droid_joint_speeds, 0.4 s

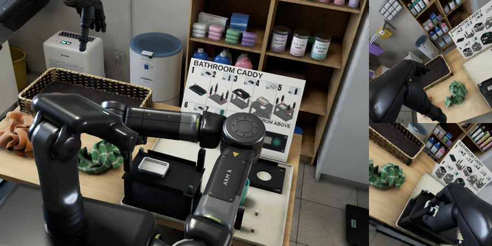R joints 105 11 -90 107 65 -96 100, 434 46 216, 2 0 -100, 100 -8 2, 4, tips 15 33 124, 16 60 126, 7 45 63, -10 43 56, -22 42 51. L joints 129 28 -74 73 86 -105 45, 489 154 524, 0 0 -100, -100 0 0, 96, tips 15 12 123, 21 -106 124, 4 -106 125, -13 -107 122, -28 -104 102. Torso joints 307. Base. Camera -421 -273 996, 79 15 -59, 23 -97 6

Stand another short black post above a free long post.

[-0.04, 0.00, -0.03, 0.02, -0.05, 0.02, 0.03, 1.00, 0.000, 0.000, 0.000, 0.000, 0.000, 0.000, 0.000, 0.000, 0.000, 0.000, 0.000, 0.000, 0.000, 0.000, 0.000, 0.00, 0.00, 0.00, 0.00, 0.00, 0.00, 0.00, 0.00, 0.000, 0.000, 0.000, 0.000, 0.000, 0.000, 0.000, 0.000, 0.000, 0.000, 0.000, 0.000, 0.000, 0.000, 0.000, 0.000, 0.000, 0.000, 0.000]
